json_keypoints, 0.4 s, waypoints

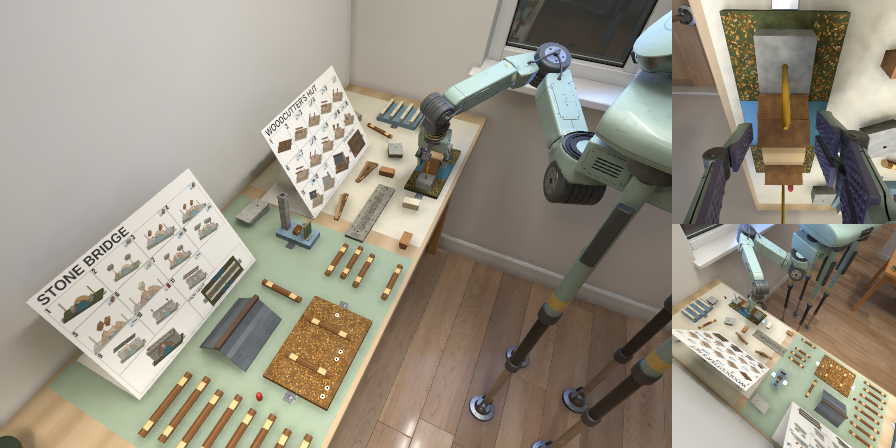R 614 9 74, 11 -35 -93, 96 29 0, 61. Base. Camera 102 983 887, 48 -50 -72, -72 -69 0
{"arm": {"points": [601.1, 51.1, 185.9, 575.5, -3.3, 74.3, 653.3, 20.5, 74.5]}, "base": [0.0, 0.0, 0.000]}

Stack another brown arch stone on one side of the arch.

{"arm": {"points": [600.6, 56.5, 202.0, 571.8, 2.7, 90.5, 653.0, 24.4, 90.6]}}
